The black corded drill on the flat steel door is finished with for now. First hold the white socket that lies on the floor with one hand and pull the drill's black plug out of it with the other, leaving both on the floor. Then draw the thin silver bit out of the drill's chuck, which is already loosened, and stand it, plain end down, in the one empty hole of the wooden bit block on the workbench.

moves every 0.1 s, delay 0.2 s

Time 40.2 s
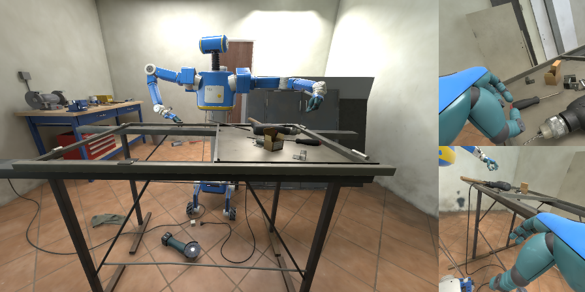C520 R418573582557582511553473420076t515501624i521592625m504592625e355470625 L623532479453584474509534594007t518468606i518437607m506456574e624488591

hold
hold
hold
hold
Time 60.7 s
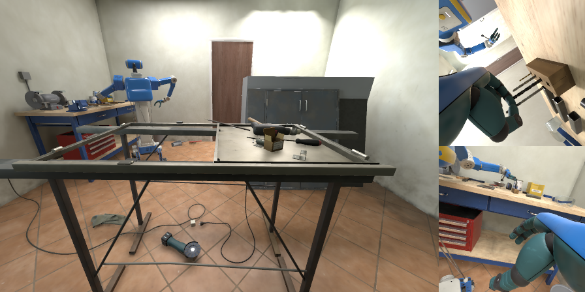C520 R238573943463581456408473528076t515501624i521592625m504592625e313470948 L051541950512524596401496513000t518462606i519449608m507455563e078527853

L501508500
L501509499
L500510499
L500511499
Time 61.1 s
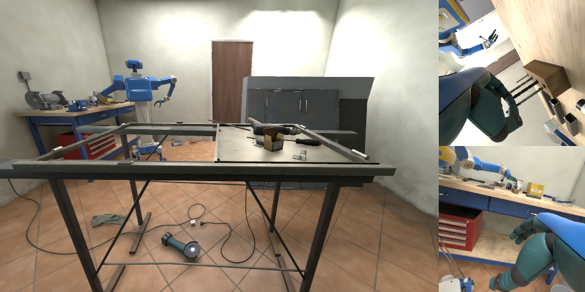C520 R238573943463581456408473528076t515501624i521592625m504592625e313470948 L051543951512526596401495513000t518462606i519449608m507455563e078527853

L501510499
L501509499
L501505499500500501500
hold
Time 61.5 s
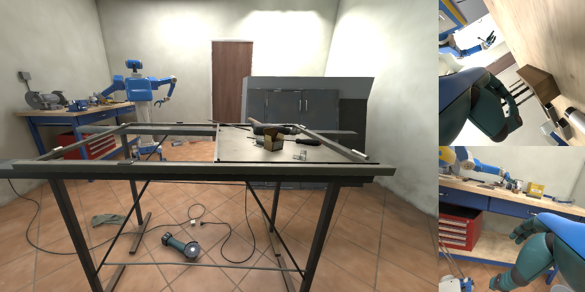C520 R238573943463581456408473528076t515501624i521592625m504592625e313470948 L051548951512526596401495513000t518462606i519449608m507455563e079529854

hold
L500498499t500497499i501504498
Lt500499499i500501499
Lt500501500i500499500
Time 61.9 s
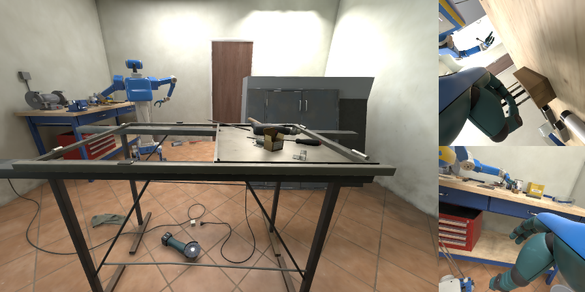C520 R238573943463581456408473528076t515501624i521592625m504592625e313470948 L051550950511526596401494513000t518462606i519449608m507455563e079529854

Lt500503500i499497500
Lt500506500i499495500
Lt500506500i499490500m500500502
Lm500501507
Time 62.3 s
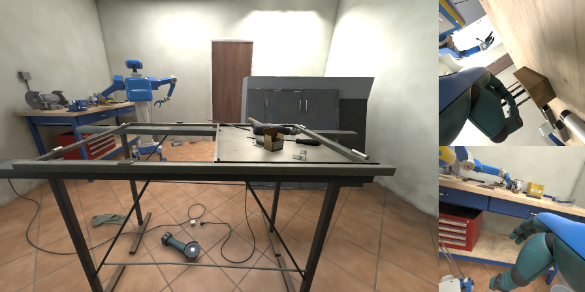C520 R238573943463581456408473528076t515501624i521592625m504592625e313470948 L051550951511526596401494513000t518464606i519447608m507455563e079529854

Lm500501509
L501498498m500501507
L500496491m500500504
L498493482
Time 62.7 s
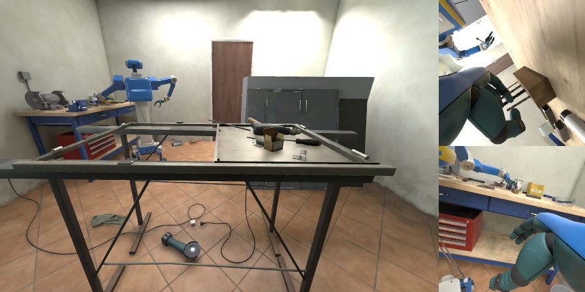C520 R238573943463581456408473528076t515501624i521592625m504592625e313470948 L051549951511526596401494513007t518469606i518438608m507457571e079529854

L497485474m500500501
L497477471e499496478
L497471470
L497469472
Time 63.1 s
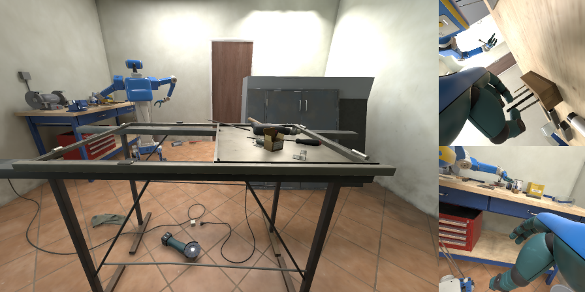C520 R238573943463581455408473528076t515501624i521592625m504592625e313470948 L049545943511526596401494513007t518469606i518437608m507457573e079528848

L498471476m499500501
L498476480
L499483486
L499486490
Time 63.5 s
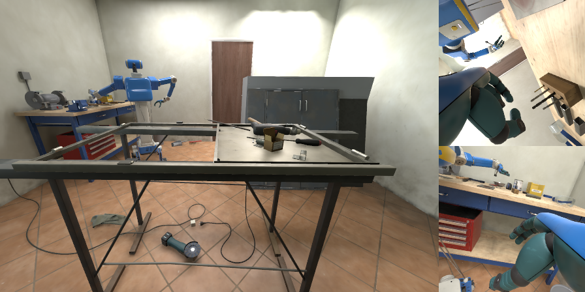C520 R238573942463581456408473528076t515501624i521592625m504592625e313470948 L048534932511526596401494513007t518469606i518437608m506457574e078525838

L500493494
hold
L501498499
hold
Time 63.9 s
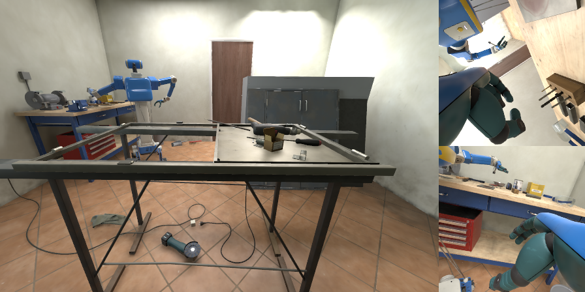C520 R238573942463581456408473528076t515501624i521592625m504592625e313470948 L048530928511526596401494513007t518469606i518437608m506457574e078522835

hold
hold
hold
hold
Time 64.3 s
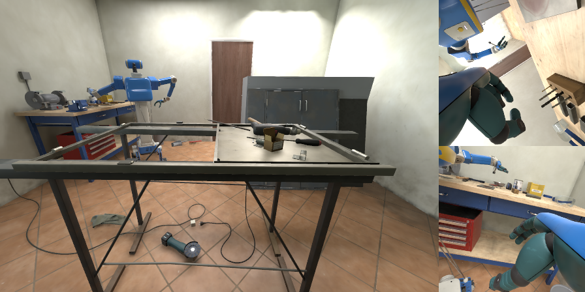C520 R238573943463581456408473528076t515501624i521592625m504592625e313470948 L048530928511526596401494513007t518469606i518437608m506457574e078522835

hold
hold
hold
hold
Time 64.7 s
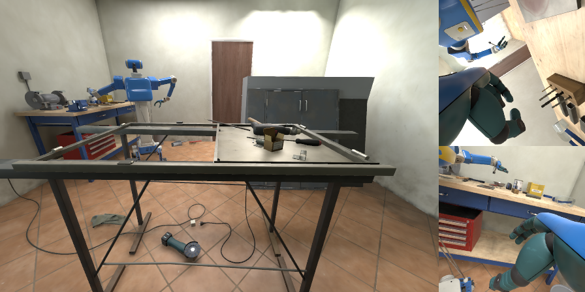C520 R238573943463581456408473528076t515501624i521592625m504592625e313470948 L048530928511526596401494513007t518469606i518437608m506457574e078522835

done
